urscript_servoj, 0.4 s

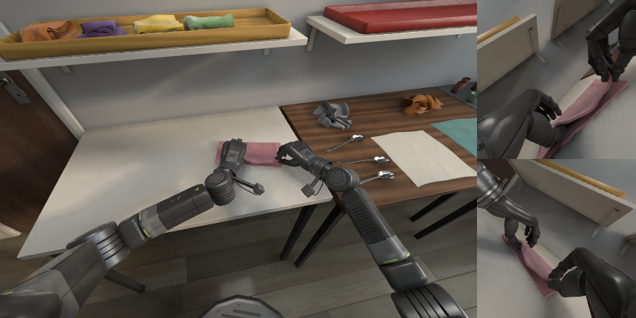R joints 33 22 -28 87 69 -31 -35, 607 -64 33, 45 47 -76, 57 51 64, 0, tips 17 38 126, 23 51 126, 9 51 127, -12 47 122, -28 49 109. L joints 40 25 -58 99 -28 -55 66, 606 79 34, 66 2 -75, -74 14 -66, 19, tips 15 -30 124, 21 -64 126, 4 -64 125, -13 -63 122, -28 -64 110. Torso joints 235. Base. Head 8 42. Camera 122 11 542, 67 10 -74, 14 -99 -1
servoj([0.5767, 0.3912, -0.4971, 1.5269, 1.2011, -0.5393, -0.6046]) # right
rq_move(255) # right
set_thumb([0.017, 0.038, 0.126]) # right
set_index([0.023, 0.051, 0.126]) # right
set_middle([0.009, 0.051, 0.127]) # right
set_ring([-0.012, 0.047, 0.122]) # right
set_little([-0.028, 0.049, 0.109]) # right
servoj([0.7033, 0.4405, -1.0041, 1.7305, -0.4813, -0.9593, 1.1479]) # left
rq_move(204) # left
set_thumb([0.015, -0.030, 0.124]) # left
set_index([0.021, -0.064, 0.126]) # left
set_middle([0.004, -0.064, 0.125]) # left
set_ring([-0.013, -0.063, 0.122]) # left
set_little([-0.028, -0.064, 0.110]) # left
set_torso([0.235])
set_base([0.000, 0.000, 0.0000])
set_head([0.1401, 0.7342])

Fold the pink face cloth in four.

servoj([0.5737, 0.3828, -0.5013, 1.5283, 1.1859, -0.5352, -0.5964]) # right
set_thumb([0.019, 0.073, 0.109]) # right
set_index([0.019, 0.033, 0.118]) # right
set_middle([0.005, 0.039, 0.120]) # right
servoj([0.7177, 0.4481, -0.9944, 1.7067, -0.4576, -0.9348, 1.1429]) # left
rq_move(201) # left
set_thumb([0.015, -0.029, 0.124]) # left
set_index([0.021, -0.064, 0.125]) # left
set_middle([0.004, -0.065, 0.126]) # left
set_ring([-0.013, -0.065, 0.121]) # left
set_little([-0.027, -0.067, 0.110]) # left
set_base([0.000, 0.000, 0.0001])
set_head([0.1423, 0.7329])
